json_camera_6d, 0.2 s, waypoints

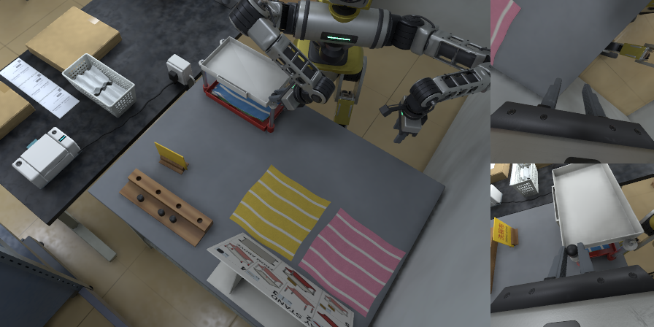R 100 -224 1256, -57 -7 82, 60 -71 36, 21. L 480 -96 1191, 1 45 89, 16 -88 44, 41. Base. Camera 1236, -1 -45 -89
{"right": {"position": [0.100, -0.224, 1.256], "rotation": [-0.556, -0.700, -0.449, 0.604, -0.711, 0.360], "gripper": 0.021}, "left": {"position": [0.480, -0.096, 1.191], "rotation": [-0.988, -0.136, 0.080, 0.157, -0.883, 0.441], "gripper": 0.041}, "base": [0.000, 0.000, 0.000]}

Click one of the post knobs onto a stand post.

{"right": {"position": [0.100, -0.224, 1.258], "rotation": [-0.557, -0.699, -0.449, 0.603, -0.712, 0.360], "gripper": 0.000}, "left": {"position": [0.480, -0.096, 1.191], "rotation": [-0.988, -0.136, 0.080, 0.157, -0.883, 0.441], "gripper": 0.041}, "base": [0.000, 0.000, 0.000]}
